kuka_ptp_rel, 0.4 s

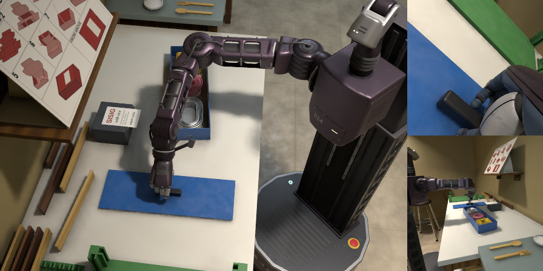R joints 89 52 -108 88 101 -35 -17, 556 -188 28, 0 0 -100, 69 73 0, 17, tips 12 19 104, 13 60 105, 5 37 62, -8 34 56, -18 33 50. Torso joints 595. Base. Camera 888 420 1196, -37 -48 -79, -79 61 0

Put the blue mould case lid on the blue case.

PTP_REL {A1 -0.27, A2 -0.08, A3 -0.07, A4 -0.01, A5 -0.20, A6 0.31, A7 0.11}
GRIP(10.2)
SET_thumb({thumb_x -0.5, thumb_y 5.6, thumb_z -0.5})
SET_index({index_x -0.1, index_y -4.8, index_z -0.2})
